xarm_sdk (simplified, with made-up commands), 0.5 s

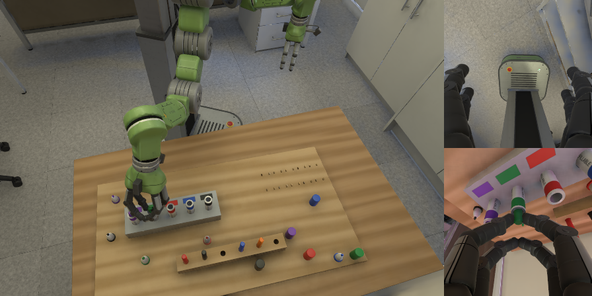R 110 -731 126, 0 -44 -90, 100 0 0, 7, tips 18 -11 146, 18 12 146, -18 6 143, -18 -6 143. L 384 59 79, 0 0 -100, 0 -100 0, 126, tips 18 74 147, 18 -74 147, -18 -74 147, -18 74 147. Base. Camera 354 -933 831, -13 53 -84, 96 26 2
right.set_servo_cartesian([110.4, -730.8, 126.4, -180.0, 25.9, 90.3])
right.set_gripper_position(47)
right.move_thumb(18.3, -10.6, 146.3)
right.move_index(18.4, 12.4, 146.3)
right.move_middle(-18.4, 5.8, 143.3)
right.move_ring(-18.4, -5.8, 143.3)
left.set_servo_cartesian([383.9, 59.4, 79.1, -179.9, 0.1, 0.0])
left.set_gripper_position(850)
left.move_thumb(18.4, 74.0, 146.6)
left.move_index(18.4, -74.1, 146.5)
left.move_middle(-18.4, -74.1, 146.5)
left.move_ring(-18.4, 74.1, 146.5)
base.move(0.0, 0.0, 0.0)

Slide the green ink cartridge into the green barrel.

right.set_servo_cartesian([110.4, -730.4, 123.8, -180.0, 25.9, 90.2])
right.set_gripper_position(0)
right.move_thumb(18.3, -1.6, 142.3)
right.move_index(17.4, -0.8, 141.2)
right.move_middle(-18.4, -1.2, 140.3)
right.move_ring(-18.4, 1.2, 140.3)
left.set_servo_cartesian([383.7, 59.4, 79.1, -180.0, 0.0, 0.0])
